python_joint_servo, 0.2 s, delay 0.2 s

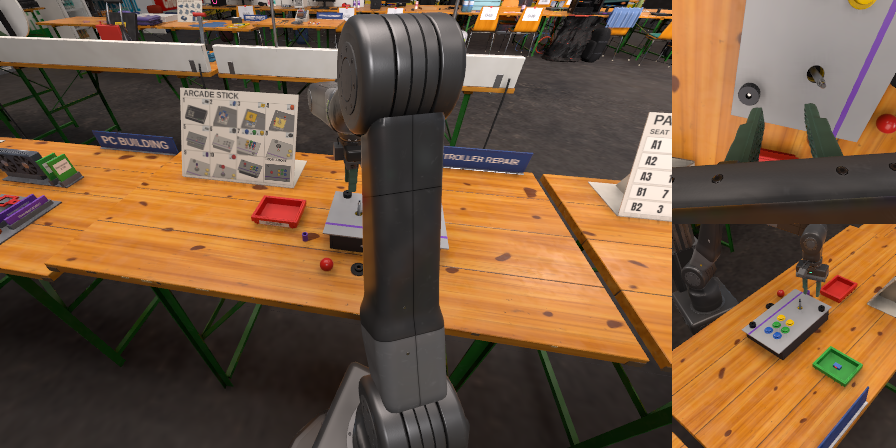R joints -40 32 70 0 77 94, 505 292 137, 0 -1 -100, -81 -59 1, 38. Torso joints 380. Base. Camera -94 39 569, 67 33 -67, 45 -90 0
arm.servo_j([-0.704, 0.566, 1.228, -0.001, 1.352, 1.649])
arm.gripper.move(0.038)
torso.move(0.380)
base.move(0.000, 0.000, 0.000)

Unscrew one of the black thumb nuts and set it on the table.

arm.servo_j([-0.696, 0.653, 1.120, -0.004, 1.365, 2.273])
